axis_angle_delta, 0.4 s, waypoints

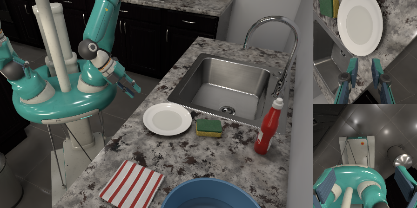R 434 -126 262, 0 0 -100, 0 -100 0, 96. L 426 272 123, 23 61 -76, -22 -73 -65, 24. Camera 1204 89 689, -74 26 -62, 33 94 0

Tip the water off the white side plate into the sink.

right position: 0.0 -1.7 0.0; rotation: -0.97 0.23 -0.01 0.3
left position: 2.4 -1.8 -6.4; rotation: 0.88 -0.22 -0.42 13.0
